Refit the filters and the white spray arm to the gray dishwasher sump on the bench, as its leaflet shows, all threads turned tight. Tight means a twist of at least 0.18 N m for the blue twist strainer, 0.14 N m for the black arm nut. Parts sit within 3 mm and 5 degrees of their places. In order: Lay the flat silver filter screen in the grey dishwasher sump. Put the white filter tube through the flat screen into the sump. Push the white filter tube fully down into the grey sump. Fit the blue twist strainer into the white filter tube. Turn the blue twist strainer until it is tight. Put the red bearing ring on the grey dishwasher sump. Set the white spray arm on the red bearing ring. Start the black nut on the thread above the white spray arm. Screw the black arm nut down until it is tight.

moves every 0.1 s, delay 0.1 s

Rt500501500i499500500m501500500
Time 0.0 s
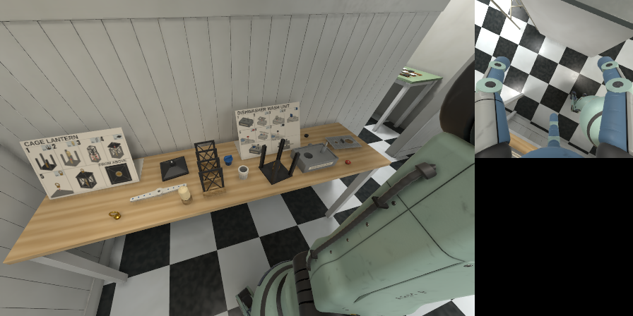C545 R657576239536590474407531478142t500418647i571541647m429541647e549508267

R501500505500498500500t500512500i490494500m510494500
R503501512499495499500
R505502523499491499500t500510499i491495499m509495499
R507503534499487498500t500507499i491495499m509495499
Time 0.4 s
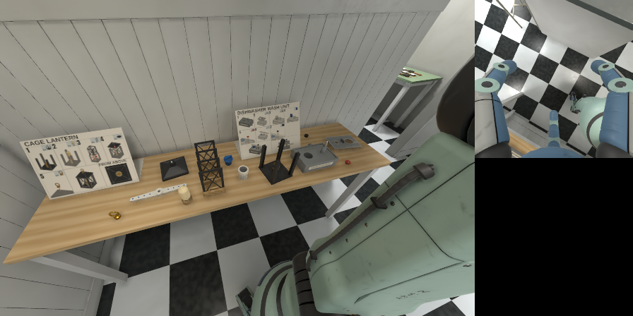C545 R658577243538589475409531473125t500429647i561535647m439535647e549508267

R508504547498483498500t500506500i490494500m510495500
R507504557498479497500t500505500i490494500m510494500
R503505564498476497500t500506500i495497500m505497500
R499506567498475496500t500507500i496498500m504497500
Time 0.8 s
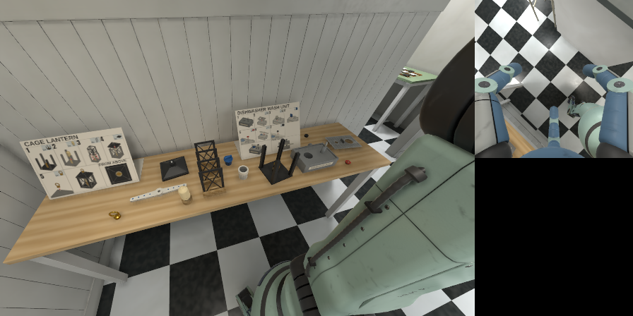C545 R661578264546587484420533449102t500437647i550529647m450529647e547509268

R495506569498475496500t500508500i497498500m503498500
R491505569499475496500t500501501i493496500m507496500
R486505568499474496500t500512500i478487497m522487497
R482505566499475496500t500502500i500501500m500501500
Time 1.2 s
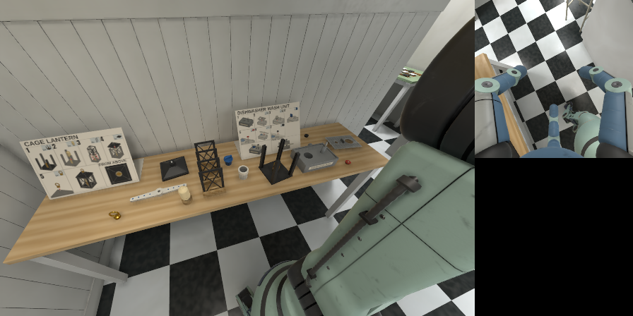C545 R659581294554584499446534423089t500444647i544525647m456525647e544509269

R477505565499475495500t500504499i499500500m501500500
R473504564500475495500t500497500i510506501m489506501
R469504561500476496500i506503500m494503500
R465505560500476496500
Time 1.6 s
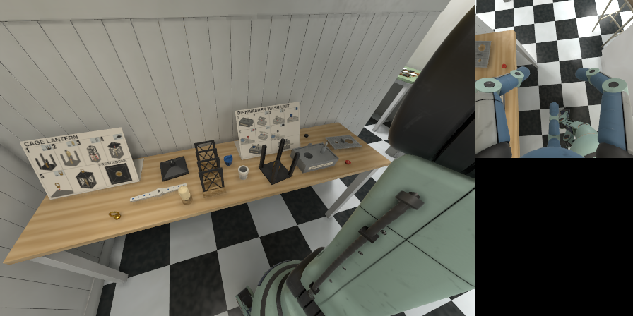C545 R649582323557580518480535408084t500448647i542525647m457525647e541509269

R461504558501475495500
R458503554501476495500
R454503552501476495500
R451503549501476495500
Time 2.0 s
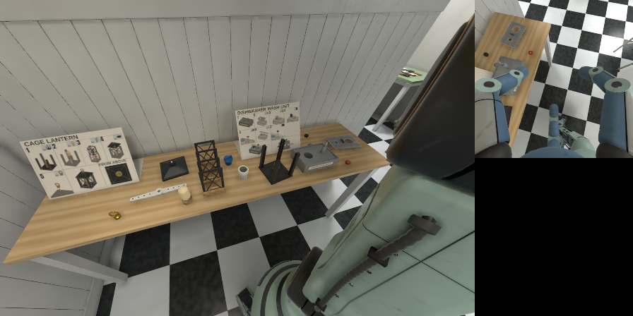C545 R632584347554576537515534407089t500447647i545526646m455526646e538509267

R448502546502476495500
R444502543502476495500
R442502538502477495500
R440501535503478495500
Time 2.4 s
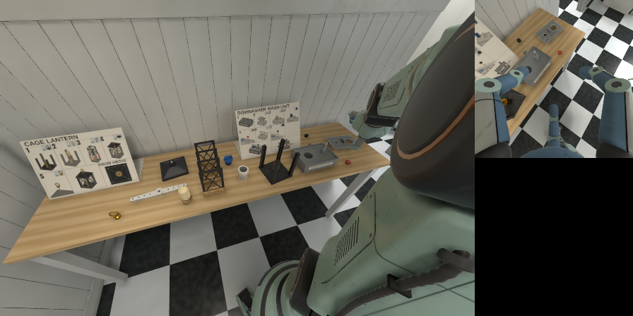C545 R609585367544571555549533419089t500447647i545526646m455526646e537508265

R443501529503479496500
R448500523503481496500
R459500516502486497500
R471500511502491498500
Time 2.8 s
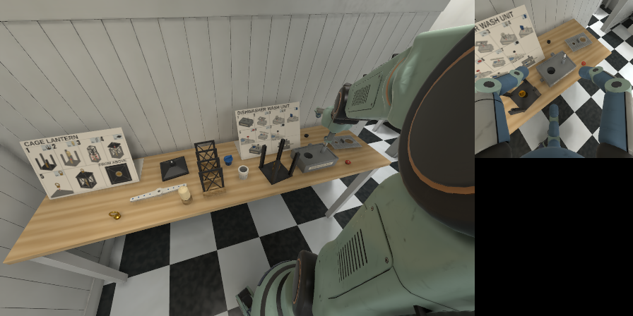C545 R586585379531566568572531437089t500447647i545526646m455526646e537508262

R481500507501494499500
R488500504501496500500
R492500502501497500500
R494500502
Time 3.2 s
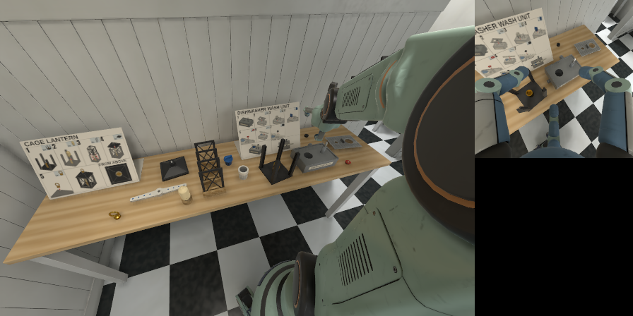C545 R579585381527565571577531443089t500447647i545526646m455526646e537508261

R496500501500499500500
R498500501500499500500
hold
hold
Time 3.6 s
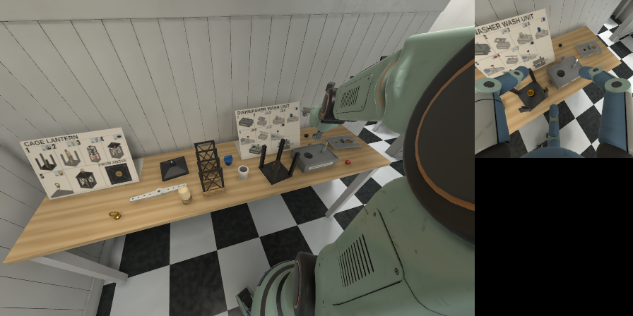C545 R577585382526564572578531445089t500447647i545526646m455526646e537508261

hold
B500499500
B501497500
B502493499
B503489498
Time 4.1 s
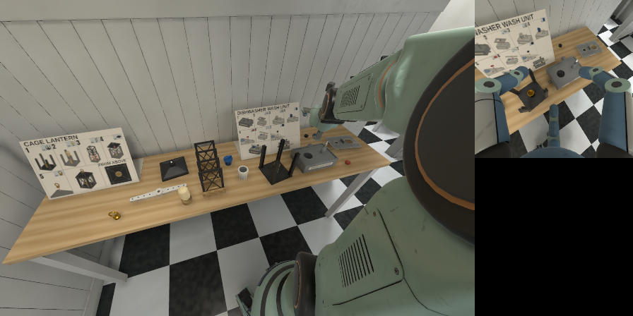C545 R577584382526564572578531445089t500447647i545526646m455526646e537508261

R501501501 B504486498
B505482498
B506479498
B507476497
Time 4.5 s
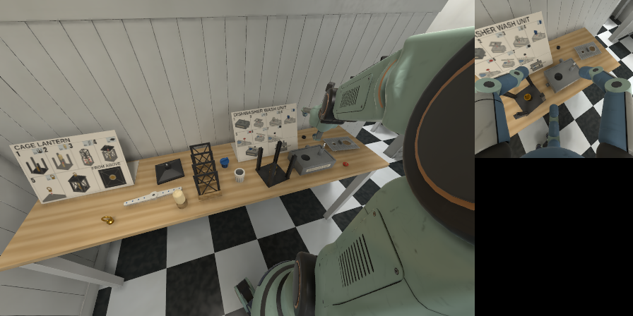C545 R577584382526564572578531445089t500447647i545526646m455526646e537508260

B507474497
B508471496
B509469496
B509467496
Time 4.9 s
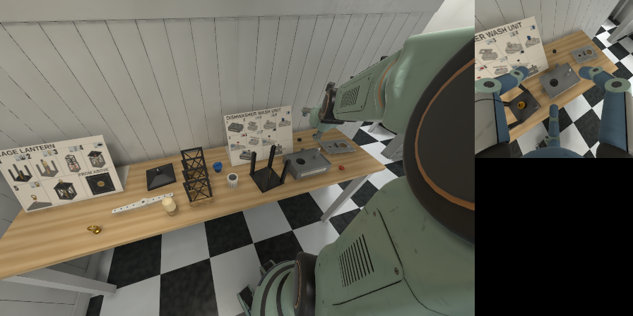C545 R577585382526564572578531445089t500447647i545526646m455526646e536508260

B510465496
B510463495
B510462495
B510462495
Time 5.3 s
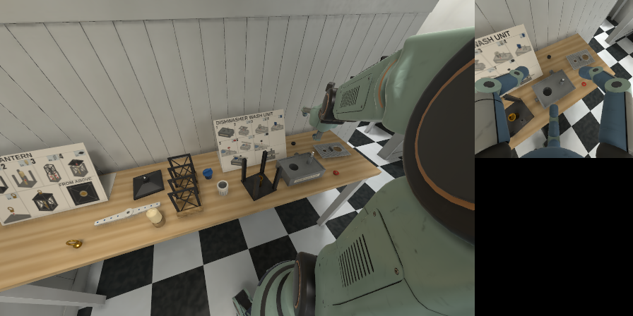C545 R577585382526564572578531445089t500447647i545526646m455526646e536508259

B511461495
B511461495
B511461496
B511461496
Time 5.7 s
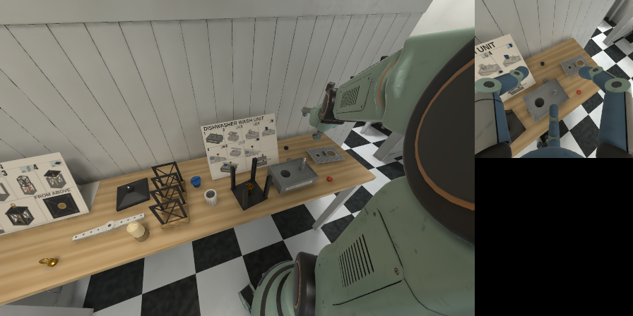C545 R577585382526564572578531445089t500447647i545526646m455526646e536508259

B511462495
B510464495
B509465496
B509466496
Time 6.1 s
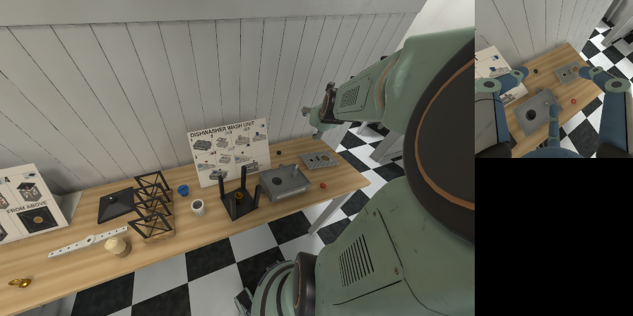C545 R577585382525564572578531445089t500447647i545526646m455526646e536508259

B509468496
B508471496
B508474497
B507477497
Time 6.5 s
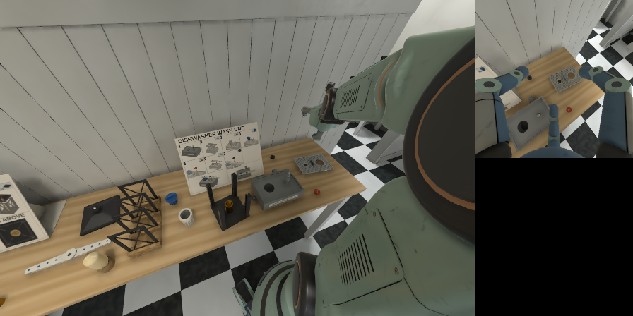C545 R577585382525564572578531445089t500447647i545526646m455526646e536508259

B506479497
B505482498
B504485498
B503488499
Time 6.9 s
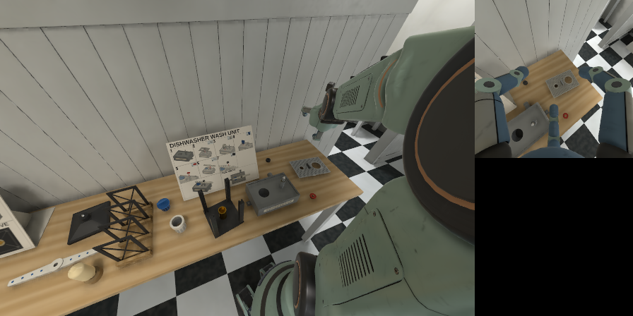C545 R577585382525564572578531445089t500447647i545526646m455526646e537508260

B502492499
B501496499
hold
hold
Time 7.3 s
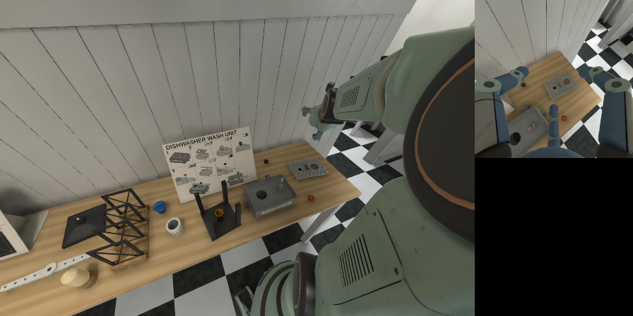C545 R577585382525564572578531445089t500447647i545526646m455526646e537508260

hold
hold
R503507503497500500500t500504500i496497500m504498500
R506516506493500501500t500512500i489494500m511494500
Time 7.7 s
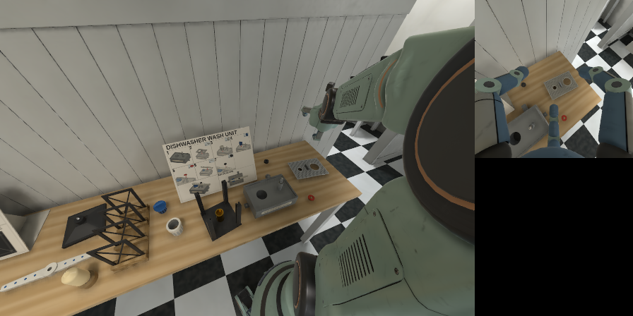C545 R577585382526565572578530445089t500447647i545526646m455526646e537508261

R511528511489501502500
R515538515485501503500t500512500i490494500m510494500
R519548520481501504500t500512500i490494500m510494500
R522554522478502505500t500513500i490494500m510494500
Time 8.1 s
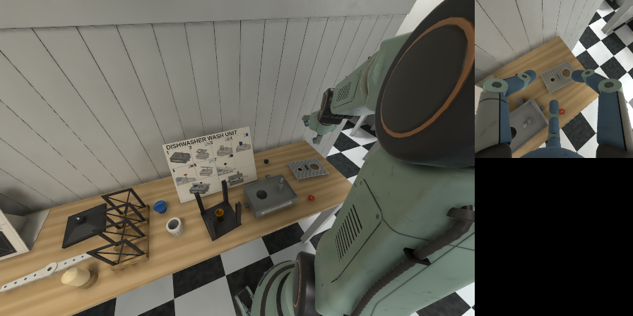C545 R583599387524578558576522439061t500462647i534519647m466520647e541509274

R523558523477503506500t500505499
R523560522478503507500t500509497i489494497m511494497
R523561522480503509500t500504500i496498500m504498500
R523561521481504510500t500509498i490494496m510494496
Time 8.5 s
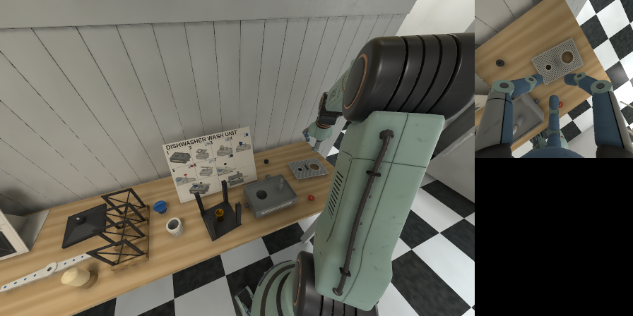C545 R592624395516595528572508432036t500474645i522513645m478513645e552520303

R521558520483504510500t500519492i477487487m523487487
R518554518486503509500t500498501i502501502m498501502
R513547512490502507500i510506505
R508539507494501504500m486508507
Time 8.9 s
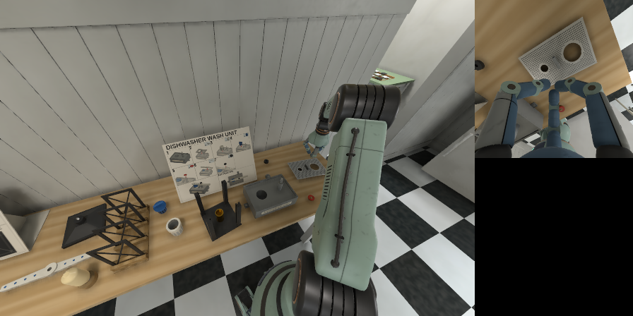C545 R600649402503600503568500427016t500481644i513507643m487508643e566543328

R503527503498501502500
R501517501
R500508500
hold
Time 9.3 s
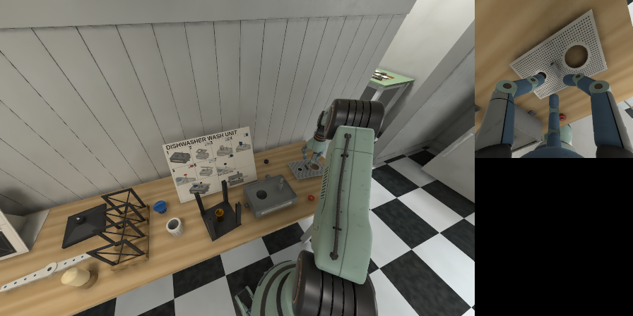C545 R601660404500600500567500426036t500474647i522513646m478513647e570554335

R500500500
hold
R500501500
R500507500
R500515500
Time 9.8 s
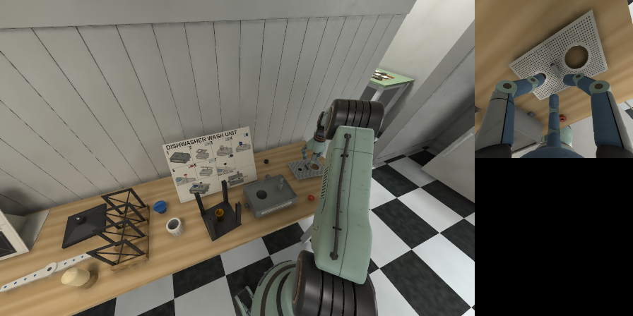C545 R601660404500600500567500426036t500474647i522513646m478513647e570554335

R501519500
R501521501
R500520501
R500518500
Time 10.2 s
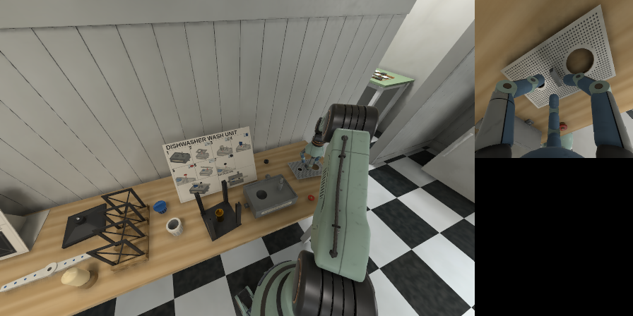C545 R602668404500600500567500426036t500474647i522513646m478513647e571558337

R500513500
R500509499
R500504500
hold
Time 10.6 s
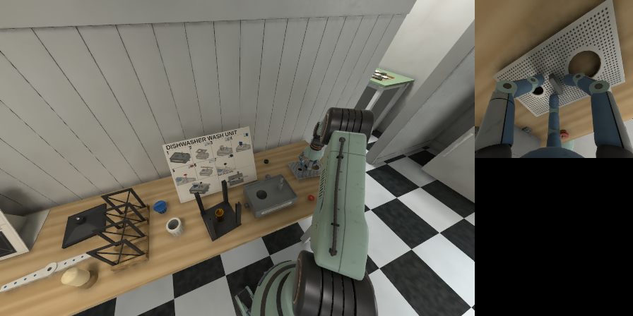C545 R601674404500600500567500426036t500474647i522513646m478513647e572561339

hold
Rt500505500i496498500m505497500
hold
Rt500505500i496498500m505497500
Rt500505500i496498500m505497500
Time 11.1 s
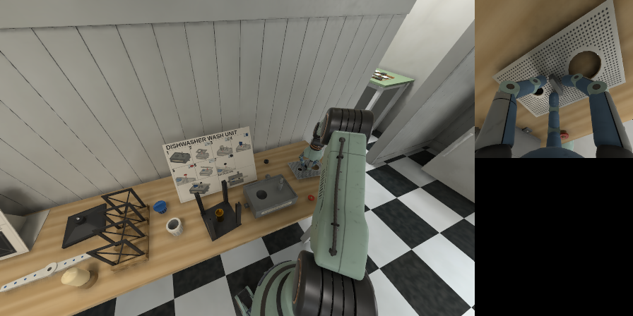C545 R601674404500600500567500426028t500478647i519511646m481511647e572561339

Rt500505500i496498500m505497500
Rt500505500i496497500m505497500
Rt500505500i496497500m505497500
Rt500505500i496497500m505497499
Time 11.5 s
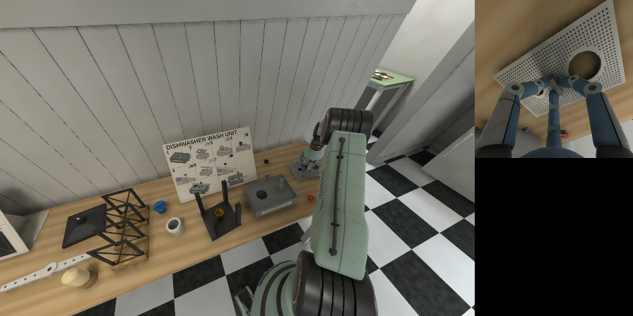C545 R601674404500600500567500426016t500485647i515509646m487508647e572561339

Rt500505500i496498500m505497499
Rt500505500i500500499m503498500
Rt500506500m501500500
Rt500506499i500500499
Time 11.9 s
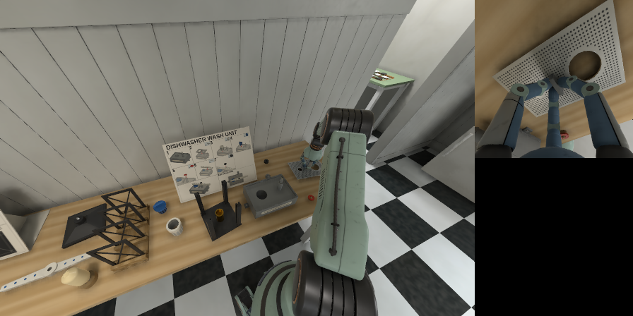C545 R601674404500600500567500426009t500490647i514508647m490505647e572561339

Rt500504498i494497498m506497497
Rt500510493i484490491m516491490
Rt500517489i475485484m523486483
Rt500519487i474484481m524487481
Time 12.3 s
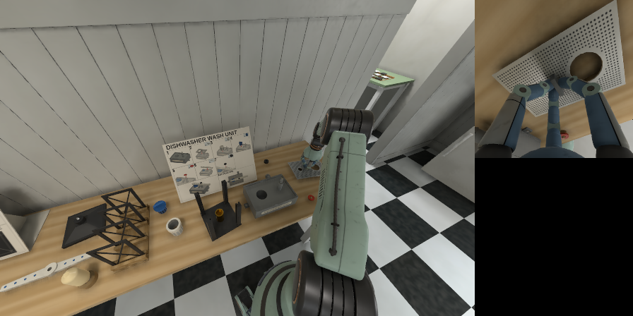C545 R601674404500600500567500426003t500493646i513508646m494503645e572561339

hold
hold
R500491500t500519488i475484482
R500480500
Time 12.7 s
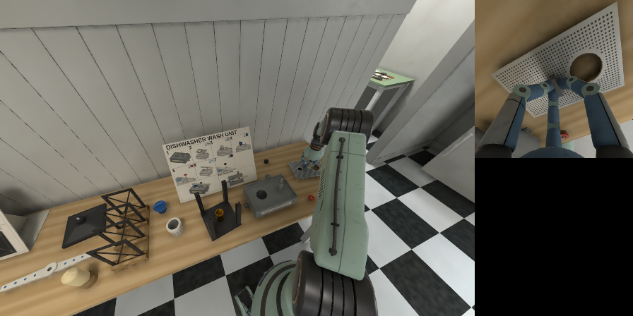C545 R601674404500600500567500426002t500494645i512508646m494502645e572561339

R498466498500497500500
R495456495500492500500
R487453490500479500500
R478457483499466500500
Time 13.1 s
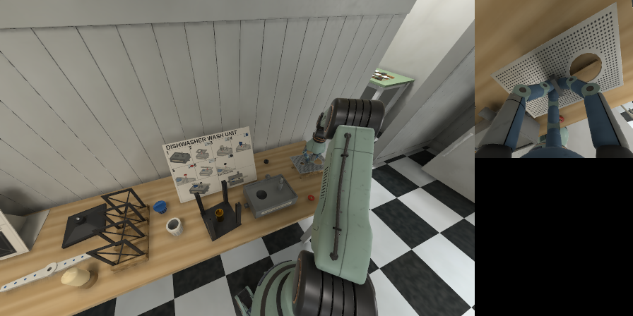C545 R600658402500600501574500433002t500494646i512508646m494502645e570553334

R473466478499458500500
R471476477499454500500
R470482477499452500500
R470484477499452500500
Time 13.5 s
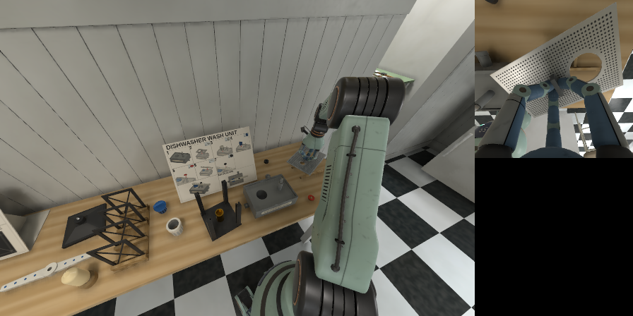C545 R588645393500600500599500490002t500494646i512508646m494502645e562538325

R470485476499452500500
R471486477500452500500
R471488477500452500500
R471489477499453500500
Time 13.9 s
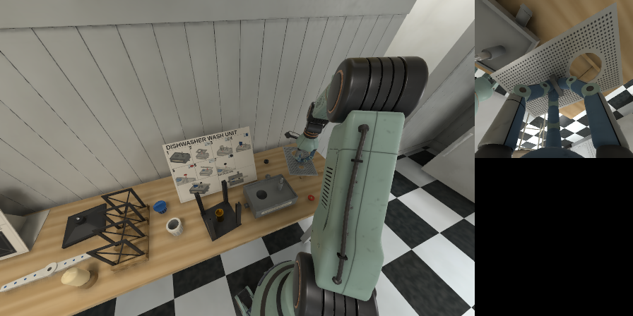C545 R576639383500600501582499558002t500494646i512508646m494502645e554528315

R471489478499452500500
R471489478499452500500
R472491477499453500500
R472492477499452500500
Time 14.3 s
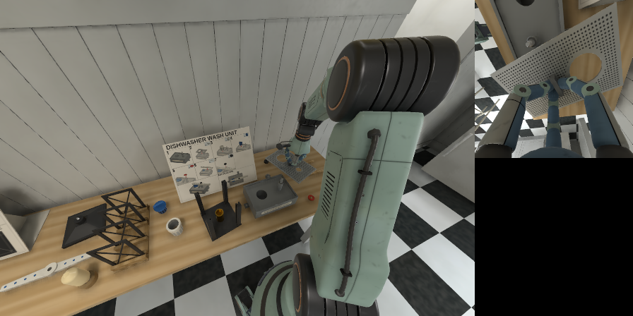C545 R563634373500600500524500597002t500494646i512508646m494502645e547521305

R472492478499452501500
R472493479499452501500
R473496480499455501500
R475499481500458501500
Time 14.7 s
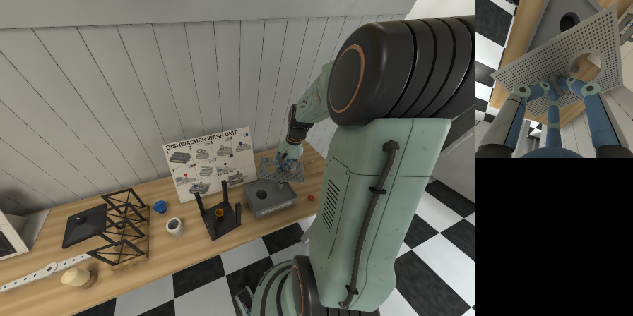C545 R551631364499600500454500589002t500494646i512508646m494502645e542516296

R481508485500467501500
R487516489500476501500
R493517495499487500500
R498513498499495500500
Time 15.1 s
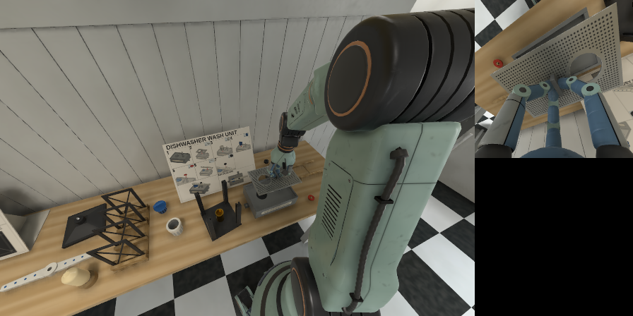C545 R543635358499600499420499561002t500494646i512508646m494502645e540515293

R500507500
R500502500
hold
hold
R501504500500501501500
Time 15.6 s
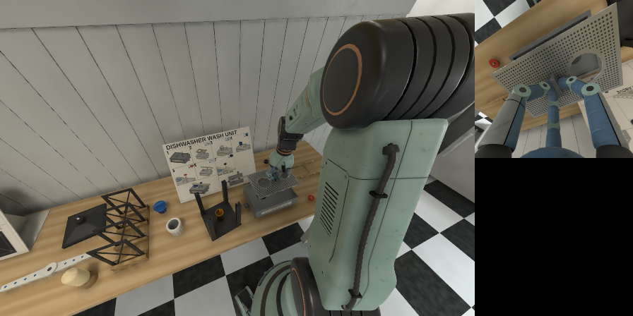C545 R543638357499600499419500559002t500494646i512508646m494502645e540516295

R502509499
R501514499501500501500
R501517500501500501500
R501518500
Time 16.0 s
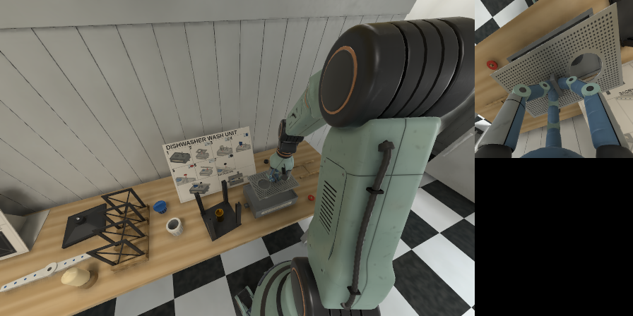C545 R543642357497600499420498559002t500494646i512508646m494502645e540517297

R500519500
R500520500
R500520500
R500520500
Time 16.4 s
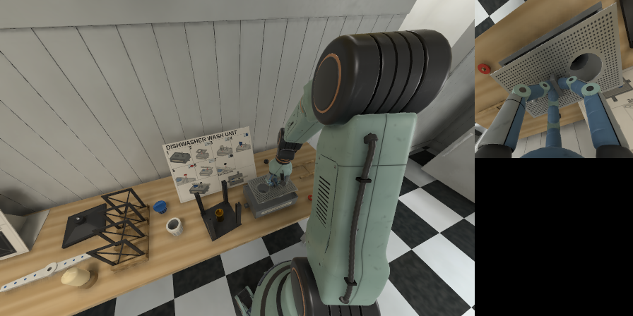C545 R544649357497600499420498560002t500494646i512508646m494502645e540519303

R500519500
R500515500
R500510500
hold
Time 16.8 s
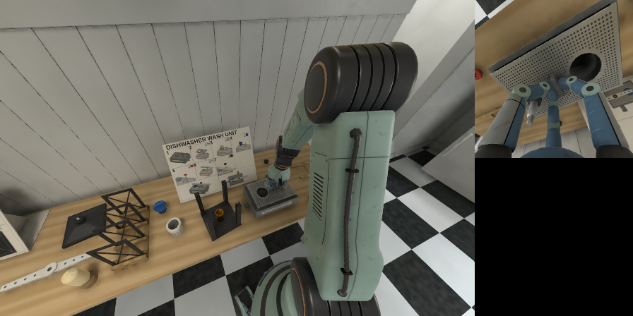C545 R544658357497600499420498560002t500494645i512508646m494502645e541523309

R500501500
hold
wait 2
R499501500
R499503500
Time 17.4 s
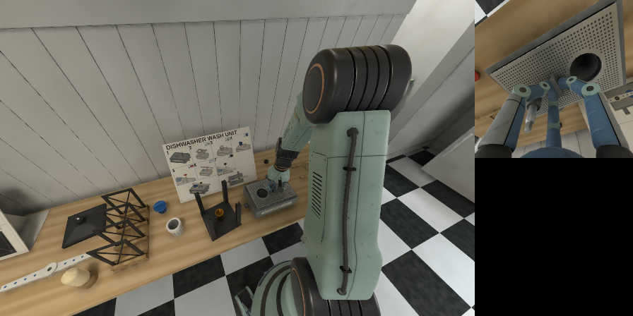C545 R544659357497600499420498560002t500494646i512508646m494502645e541524310

R499504500
R500504500
R500504500
R500504500
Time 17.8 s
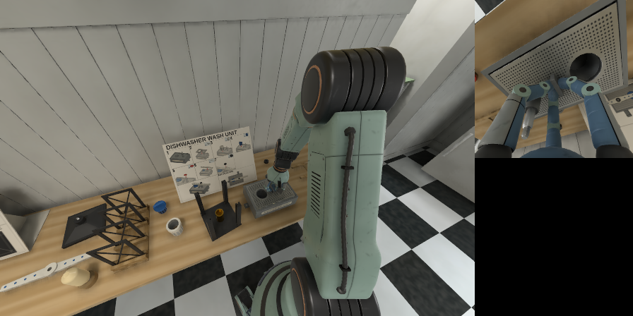C545 R543661357497600499420498560002t500494646i512508646m494502645e540524311

hold
R500500500500501500500
hold
hold
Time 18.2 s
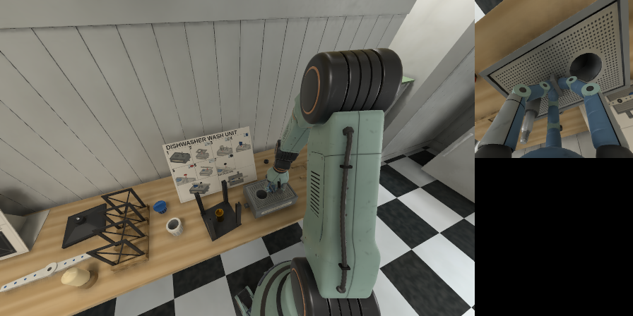C545 R543662357497600499420498560002t500494645i512508646m494502645e541525312

R500500500t500514491i481488487m518490487
Rt500505497i493496496m507497496
Rt500499500i501500500m499501500
Rt500497500i502501500m497502500
Rt500496500i504502500m496503500
Rt500484500i512507500m487508501
Rt500484500i512506500m486509501
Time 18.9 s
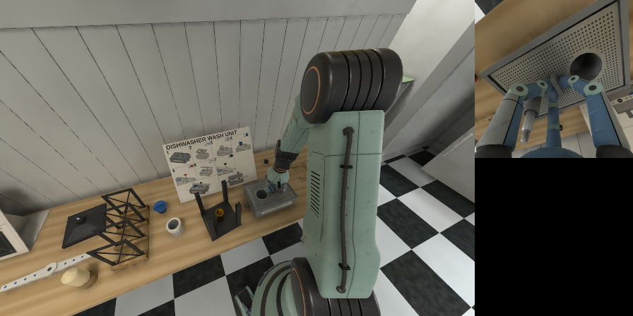C545 R543662357497600499420498560012t500489646i516510646m490505645e541525312

Rt500489500i506502500m490507501
Ri499499500
Ri497498500
hold
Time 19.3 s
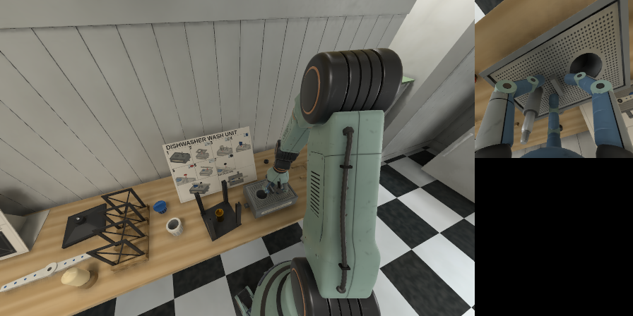C545 R543662357497600499420498560036t500475646i524514646m478512646e541525312

hold
R500492500
R499482500
R496470499502498500500
R489462500505495499500t500493500i506503500m494504500
